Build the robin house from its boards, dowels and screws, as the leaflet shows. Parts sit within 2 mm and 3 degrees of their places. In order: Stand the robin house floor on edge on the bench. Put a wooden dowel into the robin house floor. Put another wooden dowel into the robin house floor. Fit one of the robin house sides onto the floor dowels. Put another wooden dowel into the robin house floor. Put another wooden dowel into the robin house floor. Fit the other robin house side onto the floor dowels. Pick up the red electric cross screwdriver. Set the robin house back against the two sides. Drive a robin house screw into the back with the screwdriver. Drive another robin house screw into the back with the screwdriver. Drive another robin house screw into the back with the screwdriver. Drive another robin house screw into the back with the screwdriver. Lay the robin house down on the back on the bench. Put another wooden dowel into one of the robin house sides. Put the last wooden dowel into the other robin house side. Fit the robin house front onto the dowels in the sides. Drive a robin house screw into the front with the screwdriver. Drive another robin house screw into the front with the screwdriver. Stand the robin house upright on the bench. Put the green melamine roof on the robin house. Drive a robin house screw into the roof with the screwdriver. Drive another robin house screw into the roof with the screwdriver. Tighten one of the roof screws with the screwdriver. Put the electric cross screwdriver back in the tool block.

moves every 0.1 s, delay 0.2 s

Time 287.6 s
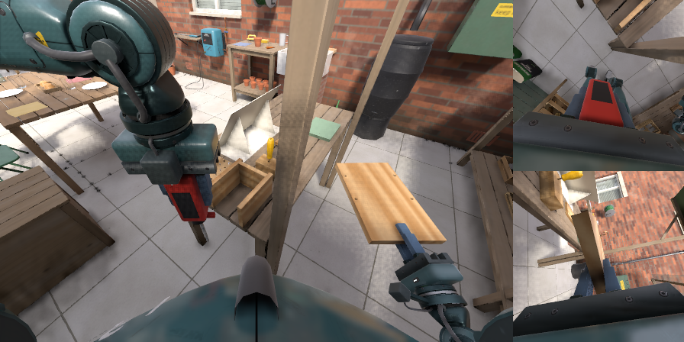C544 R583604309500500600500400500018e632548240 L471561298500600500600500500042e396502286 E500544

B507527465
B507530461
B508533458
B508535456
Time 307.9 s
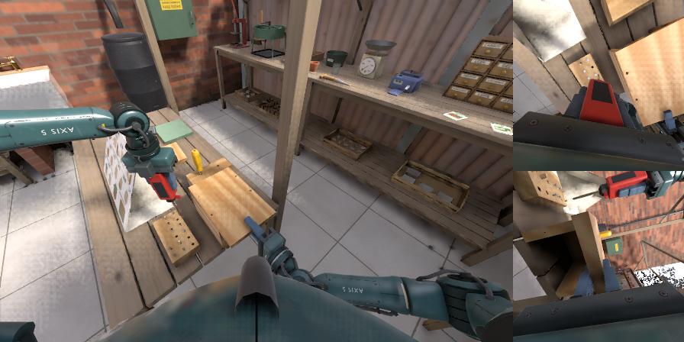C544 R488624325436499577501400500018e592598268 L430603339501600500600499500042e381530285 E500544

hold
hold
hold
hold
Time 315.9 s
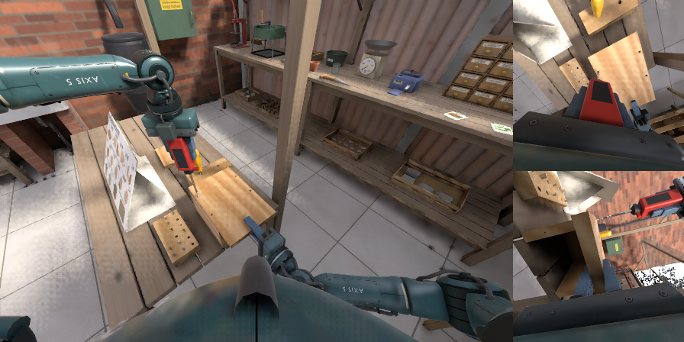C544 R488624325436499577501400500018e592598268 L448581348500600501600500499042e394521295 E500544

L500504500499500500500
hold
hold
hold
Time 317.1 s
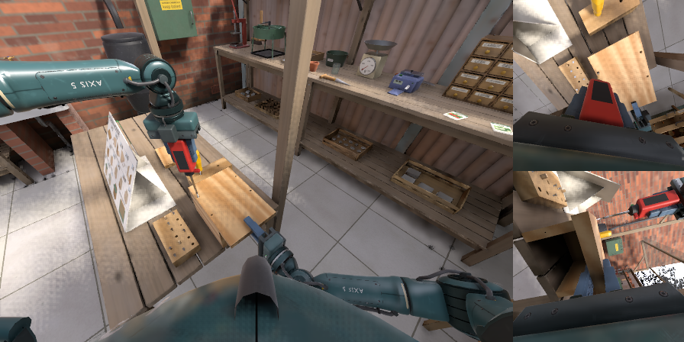C544 R488624325436499576501400500018e592598268 L448582348500600500600500500042e394521295 E500544

L500500498
L501500498
hold
L502501500
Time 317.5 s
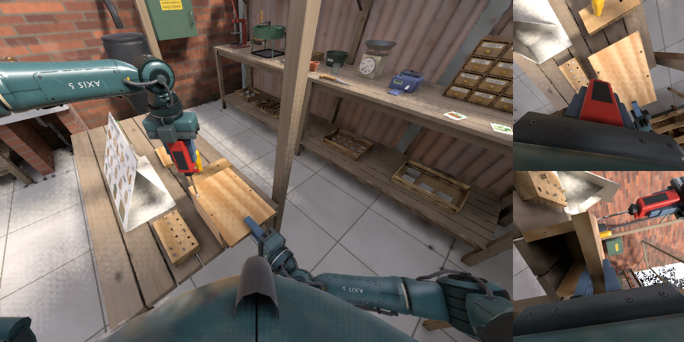C544 R488624325436499576501400500018e592598268 L448582348500600500600500500042e394521295 E500544

L502501501
L501500502
hold
L499501500
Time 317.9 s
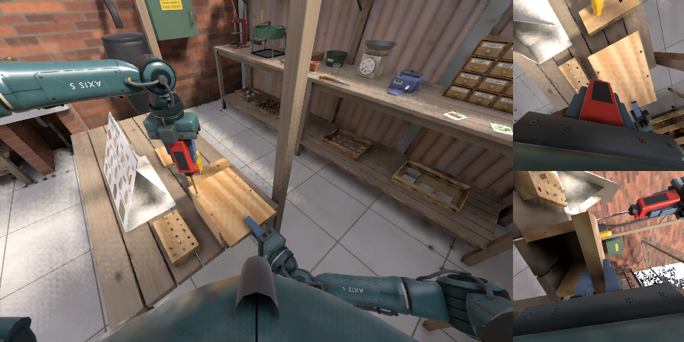C544 R488624325436499576501400500018e592598268 L448582348500600501600500500042e394521295 E500544

hold
hold
hold
hold
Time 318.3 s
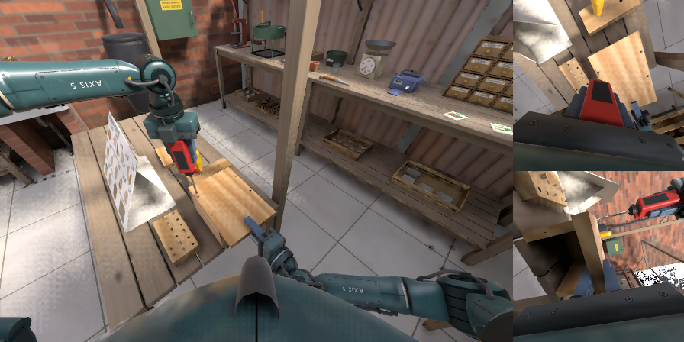C544 R488624325436499576501400500018e592598268 L448582348500600500600500500042e394521295 E500544

L502500501
L502500502
L500500502
hold
L498501501
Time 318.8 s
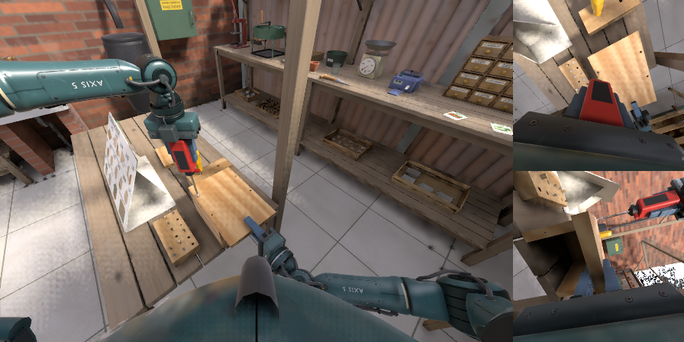C544 R488624325436499576501400500018e592598268 L448582348500600500600500500042e395521295 E500544

L498500500
L498500499
L499501498
L499501498
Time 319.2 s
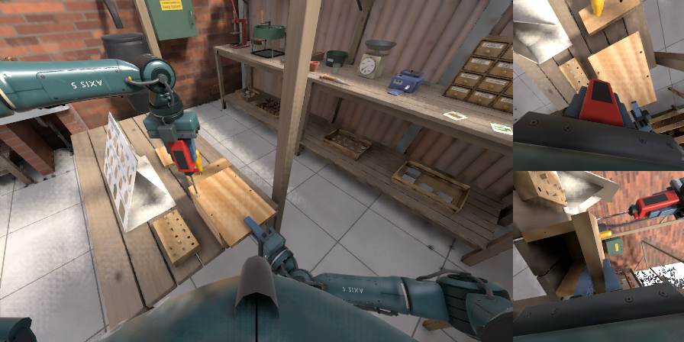C544 R488624325436499576501400500018e592598268 L448582349500600500600500500042e394522295 E500544

L500500498
L501501498
L502501498
L503500499
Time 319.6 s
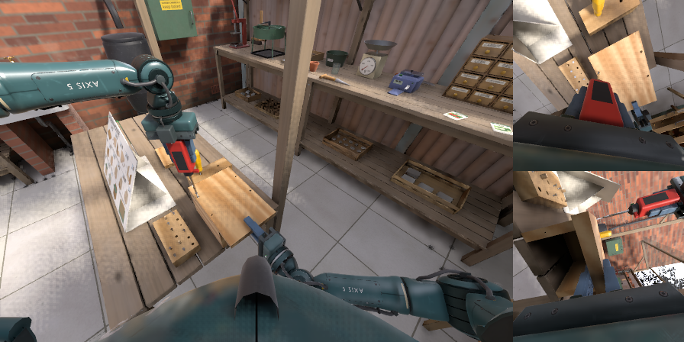C544 R488624325436499576501400500018e592598268 L448582348501600501600499500042e393522294 E500544

L503501500
L502501501
L502500502
L501500502
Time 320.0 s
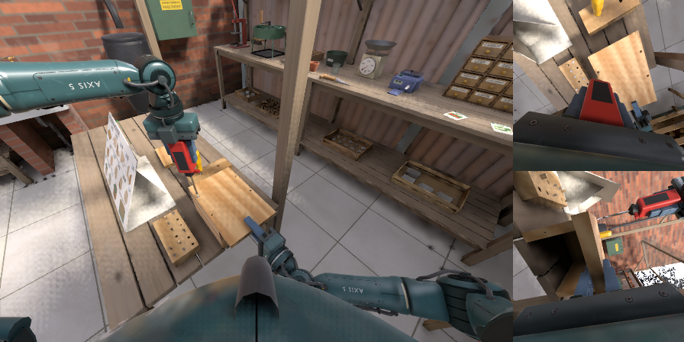C544 R488624325436499576501400500018e592598268 L448582348500600501600500500042e394521295 E500544

L500501502
L499500500
L499500499
hold
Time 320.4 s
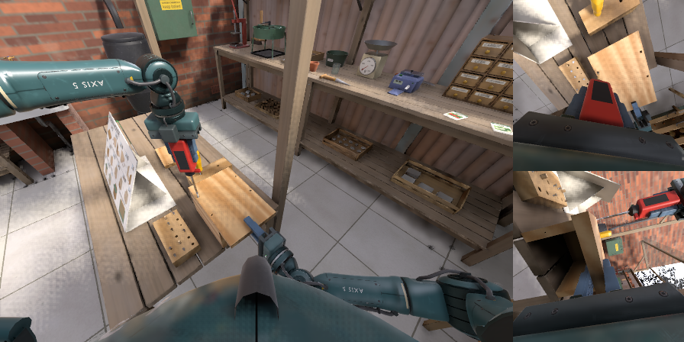C544 R488624325436499576501400500018e592598268 L449582348499600500600501500042e395521295 E500544

hold
L500500500
hold
L500503500
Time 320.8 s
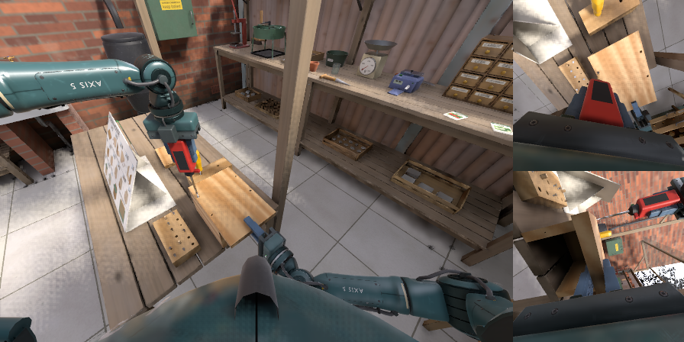C544 R488624325436499576501400500018e592598268 L448582348500600500600500500042e394522295 E500544

L500508500
L500512500
hold
hold
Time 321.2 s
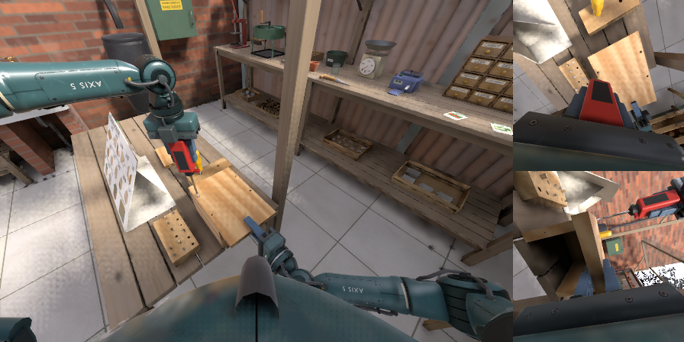C544 R488624325436500577501400500018e592598268 L448582348500600501600500500042e394522295 E500544

hold
hold
hold
hold
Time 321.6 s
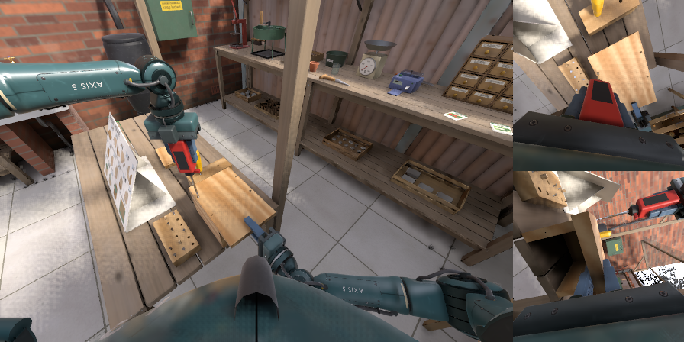C544 R488624325436500577501400500018e592598268 L448583349500600501600500500042e394522296 E500544

hold
hold
hold
L500510500
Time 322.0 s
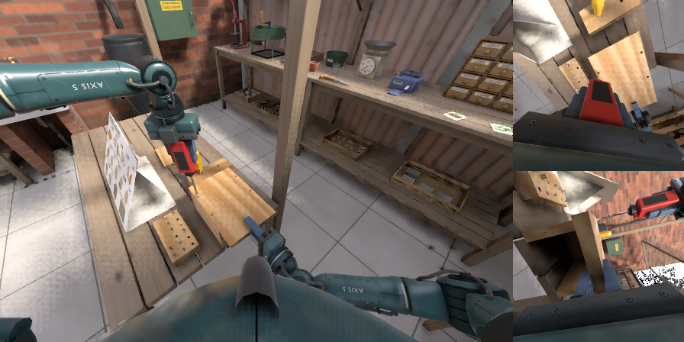C544 R488624325436500577501400500018e592598268 L448583349500600500600500500042e394522296 E500544

hold
hold
hold
hold
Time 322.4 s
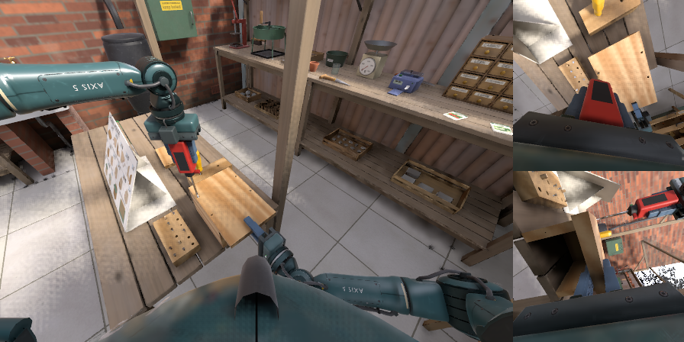C544 R488624325436500577501400500018e592598268 L448583349500600500600500500042e394522296 E500544

L500509500
L500511500
L500512500
hold
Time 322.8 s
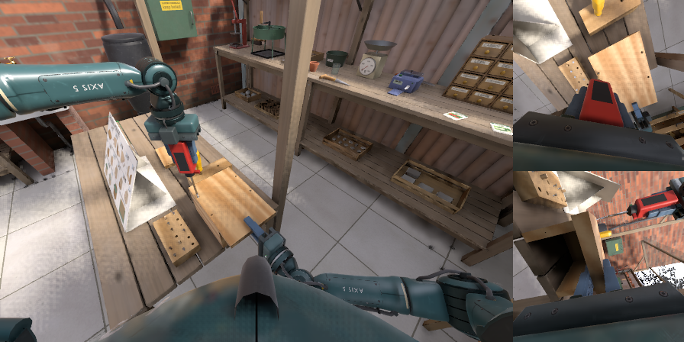C544 R488624325436500577501400500018e592598268 L448583349500600500600500500042e394522296 E500544

L500511500
hold
hold
L500511500
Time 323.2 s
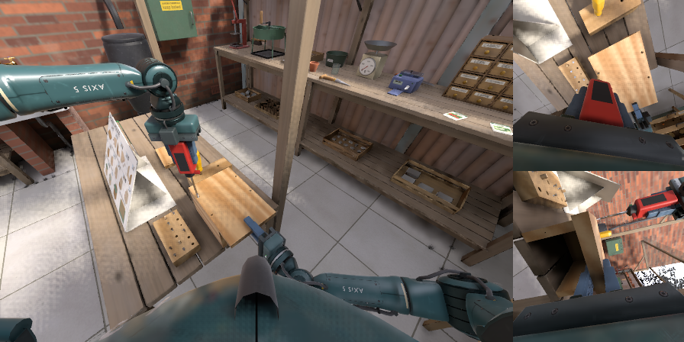C544 R488624325436500577501400500018e592598268 L448584349500600500600500500042e394522296 E500544

hold
hold
hold
hold
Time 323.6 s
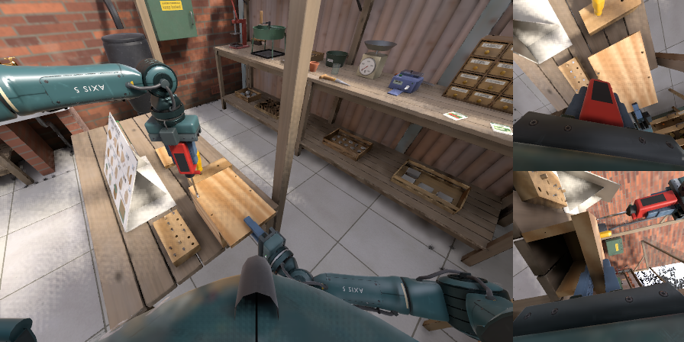C544 R488624325436500577501400500018e592598268 L448584349500600500600500500042e394523296 E500544

L500505500500500500500
L500500500
L500495500
L500491500
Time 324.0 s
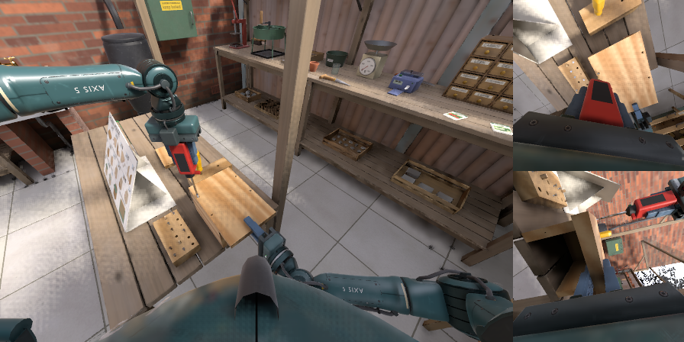C544 R488624325436500577501400500018e592598268 L448584348499600500600501501042e394523296 E500544

L500485500
L499484499
L493493493
L487508486499501499500
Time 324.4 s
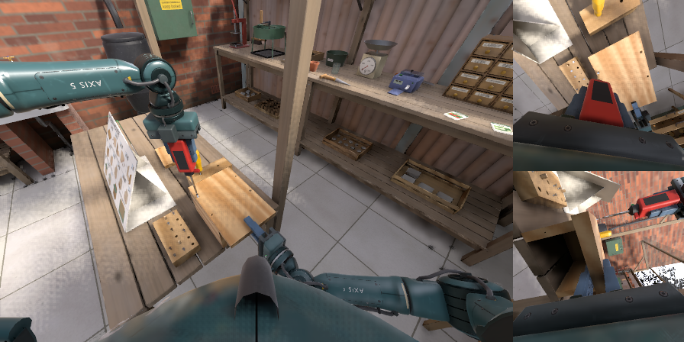C544 R488624325436499576501400500018e593598268 L448581348500600500600500500042e394521295 E500544

L481525479
L479536477
L480540477
L483539480e483514485
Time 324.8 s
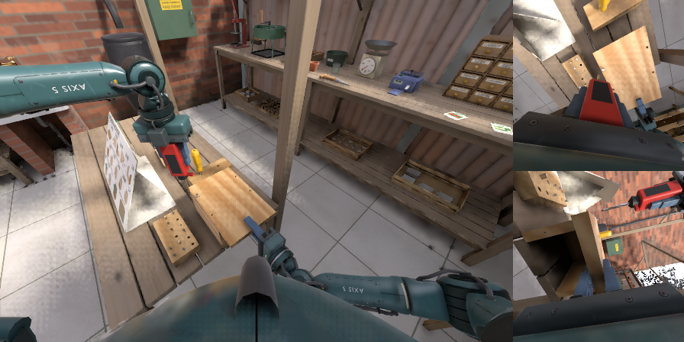C544 R488624325436500576501400500018e593598268 L443584343500600500600500499042e389523291 E500544

L487534484e489511490
L491527490500499500500e493510494
L496517495e498505498
L498510497
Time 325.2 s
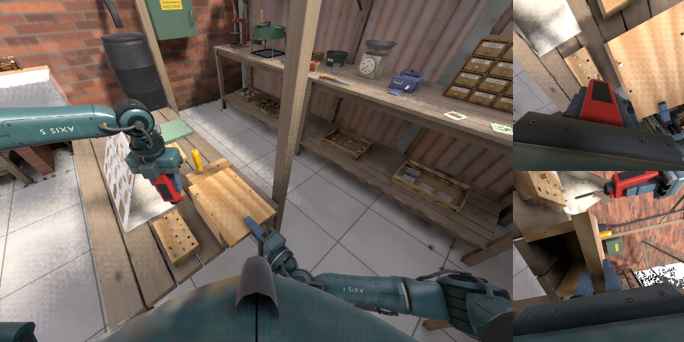C544 R488624325436500576501400500018e593598268 L436601335500600500600500499042e381530285 E500544

L500503500
hold
hold
hold
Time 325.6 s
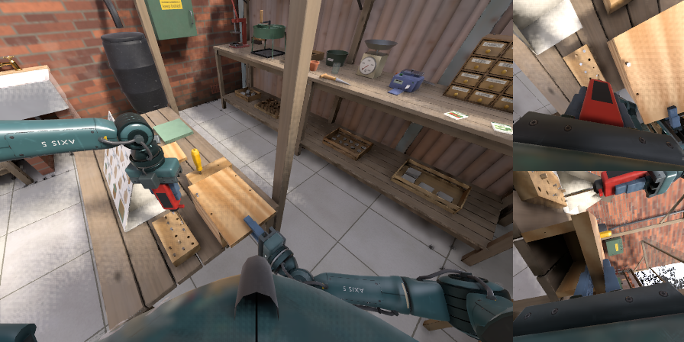C544 R488623325436499576501400500018e593598268 L435605334500600500600500500042e381531284 E500544

hold
L500500498
L500501496
L499503494
L499504494
L500504496
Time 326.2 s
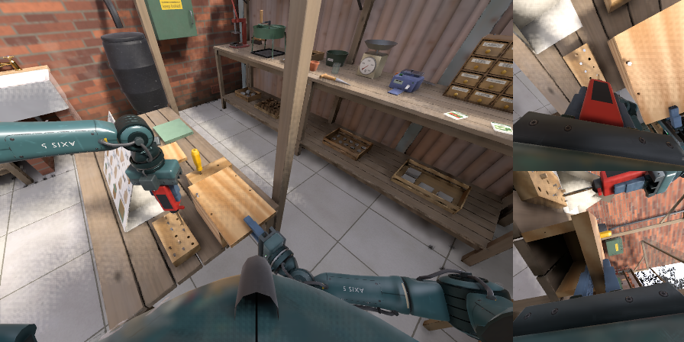C544 R488623325436499576501400500018e593598268 L435606333500600500600500500042e380531284 E500544

L500503498
hold
hold
hold
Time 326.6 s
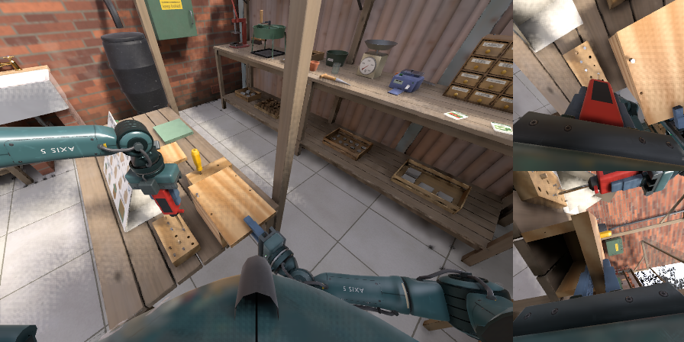C544 R488623325436499576501400500018e593598268 L434608331500600500600500500042e380532283 E500544

L501500500
L501502500
L501504500
L500505500
L500505500
hold
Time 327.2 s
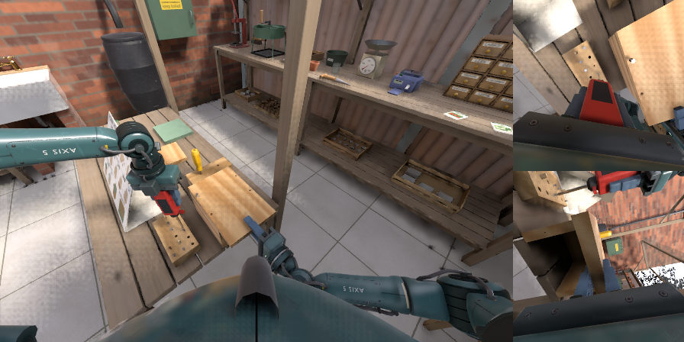C544 R488623325436499576501400500018e593598268 L435609331500600500600500500042e380532283 E500544

hold
L499501499
hold
L500501500
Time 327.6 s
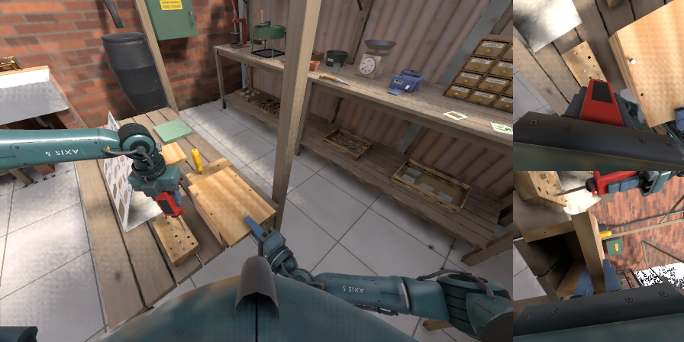C544 R488624325436499576501400500018e592598268 L435610331500600500600500500042e380533284 E500544

hold
L500501500
hold
hold
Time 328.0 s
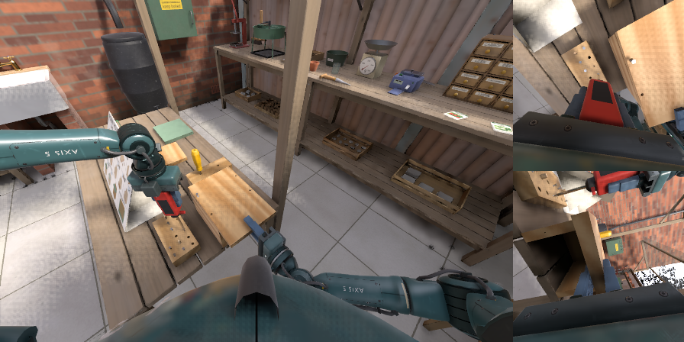C544 R488623325436499576501400500018e593598268 L435610331500600500600500500042e380533284 E500544

hold
hold
hold
hold
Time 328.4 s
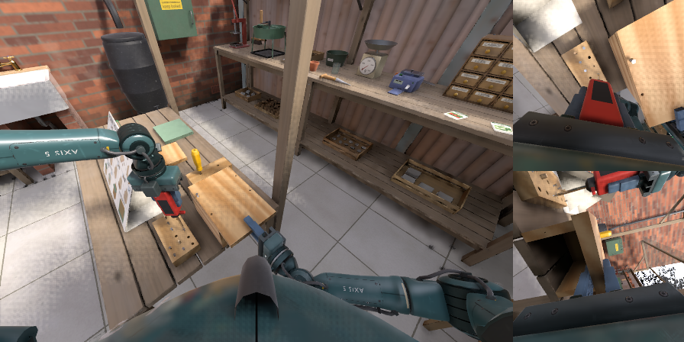C544 R488623325436499576501400500018e593598268 L435610331500600500600500500042e380533284 E500544

hold
L500499500
L500497500
L500495500
